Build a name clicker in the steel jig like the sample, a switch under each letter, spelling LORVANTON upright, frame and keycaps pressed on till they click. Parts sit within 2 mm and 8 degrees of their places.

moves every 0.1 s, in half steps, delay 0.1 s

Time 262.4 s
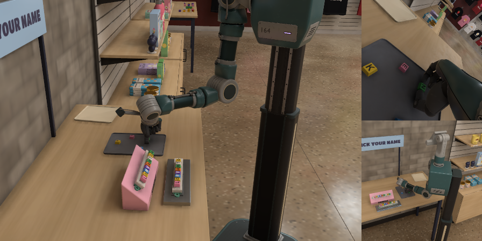C525 R470672577501600507496493600011t518529607i518565608m506544571r490541562l479539556e541622591

R502492500m500500502
R502476500r500500502
R504462500500496502500r500500502l500500502e495502514
R504456502498482502500
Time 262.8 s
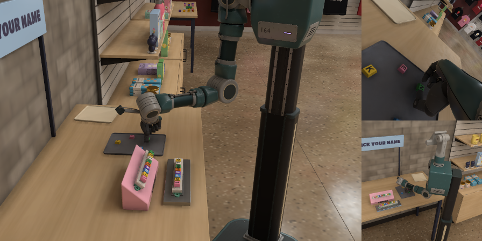C525 R470669576501600507496493600011t518529607i517566608m506544574r490541564l478539558e541622591

R504464502498466500500t499500500
R502474504498446498500r500499501
R502484502498430498500l501500500
R502490504498422500500
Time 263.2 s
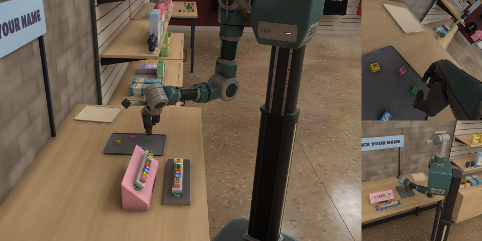C525 R469662577499600506469494595011t517529607i517566608m506544574r490540566l478539559e542622599

R504494502496422500500e507484608
R502498502496422498500e492474620
R502502504496422498500
R502506504496422498500e484458611
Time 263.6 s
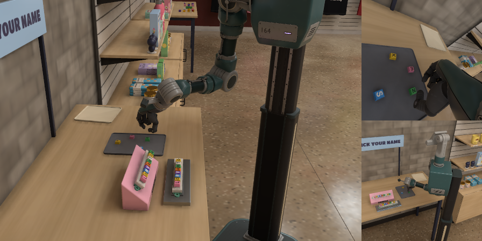C525 R469661577498600503424496565011t517529607i517566608m506544574r490540566l479539559e544619620

R502508502496424498500
R500512502498428498500
R500516502498436496500
R500520502498450498500e469456563
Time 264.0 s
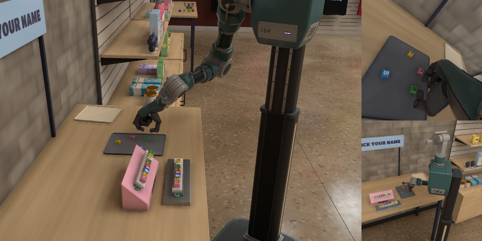C525 R469663578499600501402498520011t517529607i517566608m506544574r490540566l479539559e541611640

R500520502498466498500
R502514500498482500500
hold
hold
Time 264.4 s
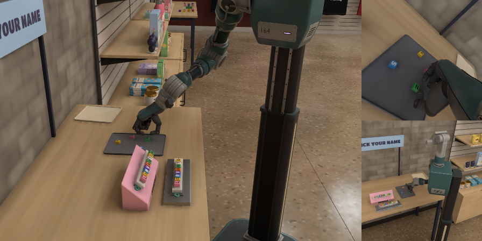C525 R469666578500600500400500498011t517529607i517566608m506544574r490540566l479539559e536604649

R500500500500500500500
hold
hold
R500512494
